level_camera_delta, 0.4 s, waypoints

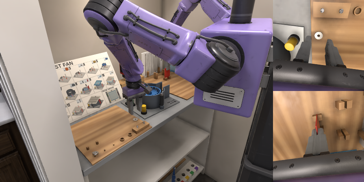R 196 428 1226, 1 100 0, -66 0 75, 2. L -29 454 732, 0 100 0, -84 0 -55, 35. Base. Camera 522, -2 44 90, 100 5 0

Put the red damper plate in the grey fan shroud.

R499460492500486500498 L500500500 B500500500
